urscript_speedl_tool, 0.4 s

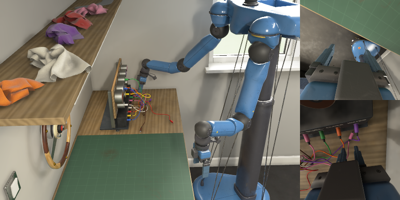R -111 1039 2079, -26 96 -1, 0 0 100, 27. L 212 976 1097, 0 100 0, -26 0 97, 94. Base. Camera 1958, -2 48 88, 100 3 0

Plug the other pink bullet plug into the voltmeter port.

speedl(in_tool([-0.006, -0.001, 0.017, 0.00, 0.00, 0.00]), a=5) # right
rq_move(182) # right
speedl(in_tool([0.000, 0.000, 0.000, 0.00, 0.00, 0.00]), a=5) # left
rq_move(0) # left
set_base([0.000, 0.000, 0.000])
